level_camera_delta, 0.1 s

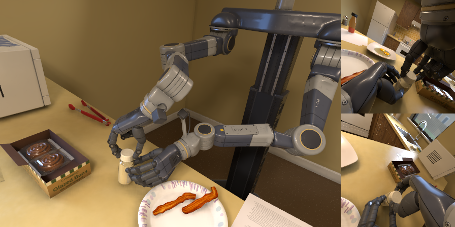R -97 367 453, -1 100 0, -100 -1 3, 30, tips 22 26 124, 24 71 125, 6 70 125, -10 43 56, -22 42 51. L -83 411 448, -92 38 8, 13 10 99, 26, tips 14 -28 123, 21 -71 125, 3 -67 123, -12 -64 121, -28 -68 109. Camera 1380, 3 46 89, 100 -6 0

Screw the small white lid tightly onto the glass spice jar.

R505501498500500498485t502527491i497482495m500485494r500500500l500500500 L497499502500500500484t505482496i499518496m501507499r500502500l500503500
